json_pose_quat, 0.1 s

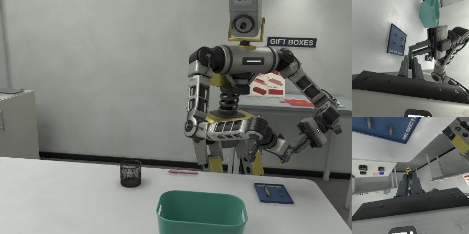R 424 -76 122, -10 76 -64, -99 -13 0, 11. L 416 -13 147, 10 -86 -51, -35 -51 79, 10. Base. Camera 1198 -893 528, -87 42 -25, 43 90 3
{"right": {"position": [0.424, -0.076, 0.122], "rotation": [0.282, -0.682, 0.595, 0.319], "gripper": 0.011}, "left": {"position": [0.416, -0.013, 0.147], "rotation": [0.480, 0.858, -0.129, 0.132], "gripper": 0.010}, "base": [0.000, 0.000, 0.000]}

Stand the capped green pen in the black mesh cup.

{"right": {"position": [0.424, -0.077, 0.122], "rotation": [0.281, -0.681, 0.596, 0.319], "gripper": 0.000}, "left": {"position": [0.416, -0.012, 0.147], "rotation": [0.480, 0.858, -0.129, 0.131], "gripper": 0.026}}
